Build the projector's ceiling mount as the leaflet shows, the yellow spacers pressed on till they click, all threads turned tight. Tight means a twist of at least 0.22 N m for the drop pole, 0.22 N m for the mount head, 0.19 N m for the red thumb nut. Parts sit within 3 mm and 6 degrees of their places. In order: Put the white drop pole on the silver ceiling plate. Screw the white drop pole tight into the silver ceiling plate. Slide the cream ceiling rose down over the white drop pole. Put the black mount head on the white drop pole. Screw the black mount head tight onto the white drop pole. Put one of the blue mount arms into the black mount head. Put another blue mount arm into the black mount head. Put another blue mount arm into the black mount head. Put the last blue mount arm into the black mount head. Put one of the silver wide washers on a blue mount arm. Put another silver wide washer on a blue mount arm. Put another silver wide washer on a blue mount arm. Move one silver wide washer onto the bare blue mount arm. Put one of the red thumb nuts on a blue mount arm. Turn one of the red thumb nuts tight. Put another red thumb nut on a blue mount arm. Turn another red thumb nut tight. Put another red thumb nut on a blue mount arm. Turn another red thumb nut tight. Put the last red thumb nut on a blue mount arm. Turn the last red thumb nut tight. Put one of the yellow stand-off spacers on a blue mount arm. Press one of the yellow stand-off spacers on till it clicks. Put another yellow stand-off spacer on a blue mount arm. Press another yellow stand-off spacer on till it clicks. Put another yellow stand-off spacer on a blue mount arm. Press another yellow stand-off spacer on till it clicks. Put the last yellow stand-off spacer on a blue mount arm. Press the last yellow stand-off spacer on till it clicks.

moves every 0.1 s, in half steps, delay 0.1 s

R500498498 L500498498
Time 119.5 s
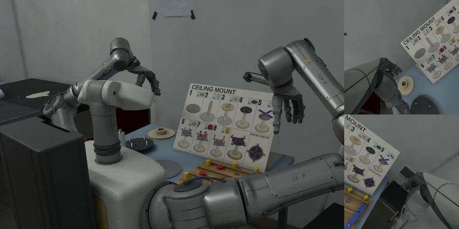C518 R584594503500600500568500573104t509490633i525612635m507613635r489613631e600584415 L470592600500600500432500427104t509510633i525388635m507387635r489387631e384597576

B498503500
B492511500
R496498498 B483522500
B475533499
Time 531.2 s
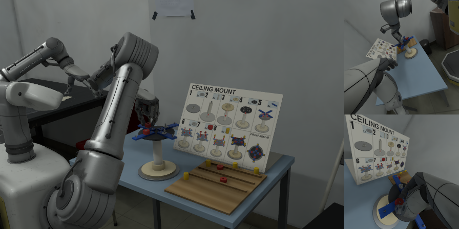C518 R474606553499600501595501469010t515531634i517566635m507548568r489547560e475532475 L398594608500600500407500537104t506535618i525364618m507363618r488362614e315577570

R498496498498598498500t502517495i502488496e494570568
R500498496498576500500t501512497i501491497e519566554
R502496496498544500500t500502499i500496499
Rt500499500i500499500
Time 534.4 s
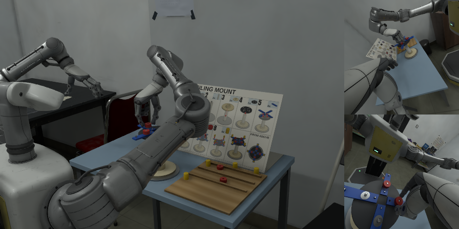C518 R473605553500600501409500458013t515531634i516571635m507547580r489543571e512578484 L398594608500600500407500537104t506535618i525364618m507363618r488362614e315578570

Rt500503500i500496500
Rt500503500i500501500
Rt500502499i501497499
Rt500507498i501491498m500500498r500501498
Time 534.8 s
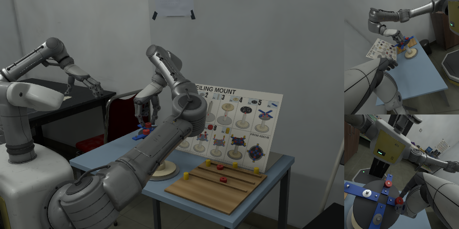C518 R473605553500600500411500455010t516533634i516570635m507547580r489543571e510578486 L398594608500600500407500537104t506535618i525364618m507363618r488362614e315578570

R500498496500506500500t501513496i502485496m500500496r500500497
R500498496500532500500t501514496i502484495r500500497
R500498496502562500500t501515496m500500497r500500497e550496454
R502498496502588500500t501515496m500500497r500500497
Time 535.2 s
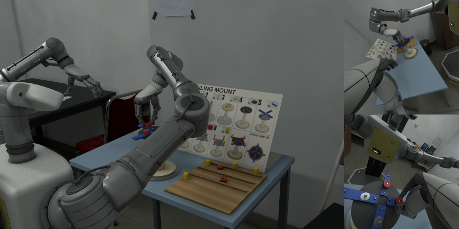C518 R473606553500600499405500469008t516533634i517567635m507548576r489543568e512578485 L398594608500600500407500537104t506535618i525364618m507363618r488362614e315578570

R502498496502606500500t501515496m500500497r500500497e570476412
R502498496502614500500t501514496m500500497r500501497
R500498496502614502500t501514496m500500497r500501497e543444403
R500498496502614502500t501514496m500500497r500501497
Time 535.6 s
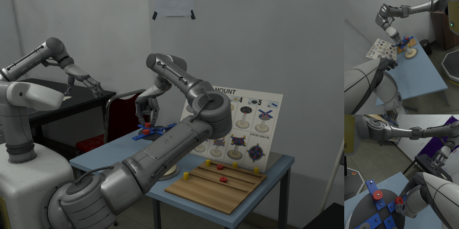C518 R473605553501600499409502541008t516534634i516568635m507548572r489544564e525573468 L398594608500600500407500537104t506535618i525364618m507363618r488362614e315577570

R500498496504614502500t501514496m500500497r500501497
R500498496504612500500t501514496m500500497e471402439
R500498496502610500500t501515496m500501498r500501499
R498498496502610500500t501515496r500501499
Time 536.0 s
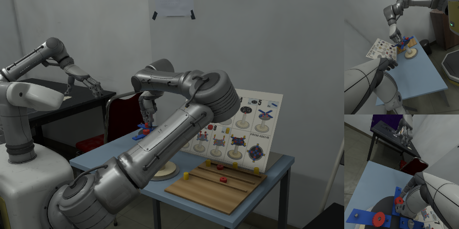C518 R473605553500600499466501594008t516534634i516568635m507548568r489545561e525555452 L398594608500600500407500537104t506535618i525364618m507363618r488362614e315578570

R498498498502612498500t501514496
R500498498502614498500t501515495e417430531
R500498498502616498500t501515495
R500498498502616498500t501515495e392448559
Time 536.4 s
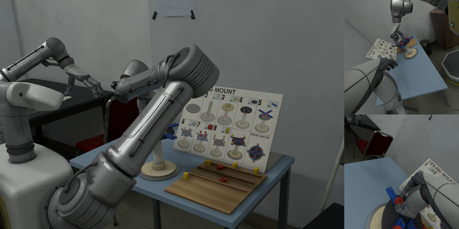C518 R473606552499600499543501590009t516533634i517567635m507549568r489546560e511539452 L398594608500600500407500537104t506535618i525364618m507363618r488362614e315578570

R500498498500616496500t501515496
R500496498500614496500t501515495i502487496
R500496498500614498500t501516495e389494575
R500496498500614498500t501516495
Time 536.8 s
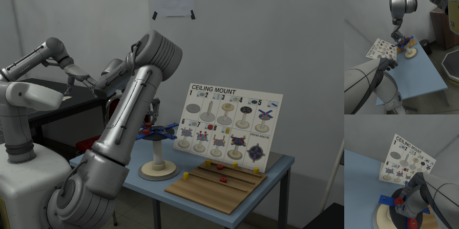C518 R473606553499600500595501531009t516533634i517567635m507549568r489546560e490531464 L398594608500600500407500537104t506535618i525364618m507363618r488362614e315578570

R500496498498616498500t501516495
R500498498498616498500t501516495e411536578
R498498500498612498500t501516495e443554577
R498496500498598498500t501516495e492570570
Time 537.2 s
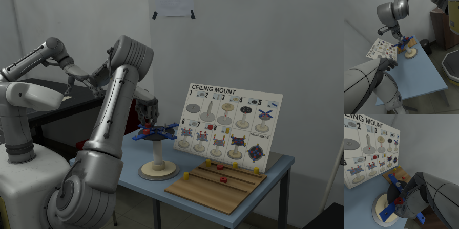C518 R473606552499600501587501452009t516533634i517567635m507549568r489546560e472534478 L398594608500600500407500537104t506535618i525364618m507363618r488362614e315578570

R502498498498580500500t501511497i502489497e513568555
R502496496500548500500t500503499i501496499
R500494496t500499500i500499500
R500494496t500499500i500500499
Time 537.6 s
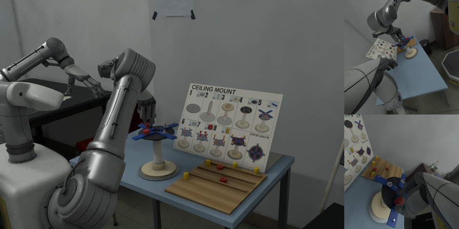C518 R473606553500600500556500417010t516533634i517569635m507549568r489546560e471544488 L398594608500600500407500537104t506535618i525364618m507363618r488362614e315578570

R500494498500496500500t500499500i500500499
R500494498500472500500t500499500i500501500e489486493
R500492496500442500500t500497500i500503500e482462472
R501492494500412500500i500504500e500450454
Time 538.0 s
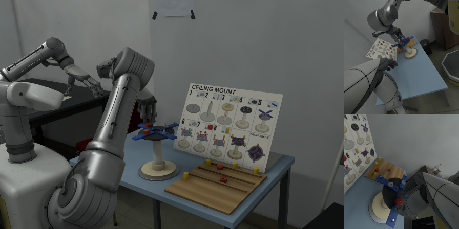C518 R474605553500600500566500425012t515531634i516570635m507549568r489546560e471543487 L398594608500600500407500537104t506535618i525364618m507363618r488362614e315578570

R501496494500396500500t500497500i500502500m500499502r500499502
R500498496500388500500i500501500m500499506r500499505
R500498498502388500500i500501500m499498508r500498508
R500498498502386500500m499499508r500498507e588486433
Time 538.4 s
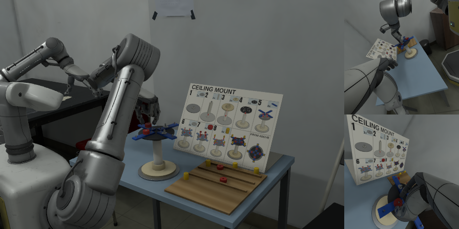C518 R474604553500600499599500489016t515528634i516573635m507548572r489545564e476533475 L398594608500600500407500537104t506535618i525364618m507363618r488362614e315578570

R498498496502386502500m500500506r500499505
R498498496502386502500m500500502r500500503e606516435
R500500496502386502500m500501502r500500502
R500500496502386502500
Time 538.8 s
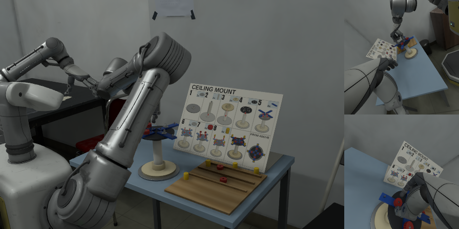C518 R473604553501600499569500572017t515528634i517574635m507547579r489544571e501534458 L398594608500600500407500537104t506535618i525364618m507363618r488362614e315578570

R500500496500388502500e601558451
R500498498500388502500m500500501
R500496498502386504500
R502498498502386504500
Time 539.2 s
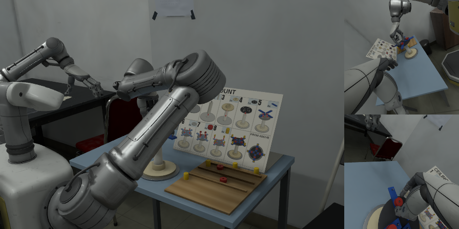C518 R473604553502600499506501600017t515528634i517574635m507547580r489543571e515543451 L398594608500600500407500537104t506535618i525364618m507363618r488362614e315578570

R504498498502386504500
R502498500500386502500
R500498498500388502500e516594572
R498498498498386504500
